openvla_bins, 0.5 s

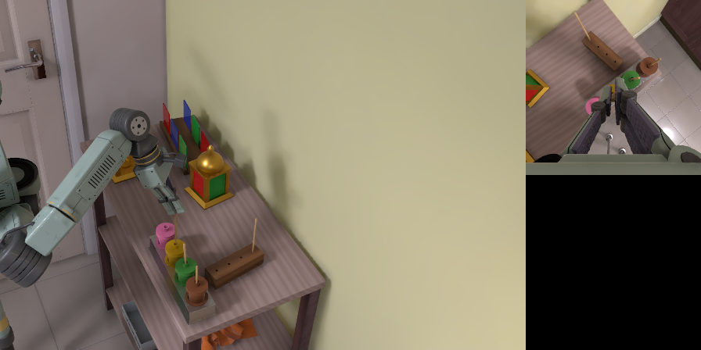R -211 75 1515, 34 76 55, -16 62 -76, 4. Base. Camera 1288, 8 -76 -64

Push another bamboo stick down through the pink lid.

128 134 135 131 122 135 0 128 128 128
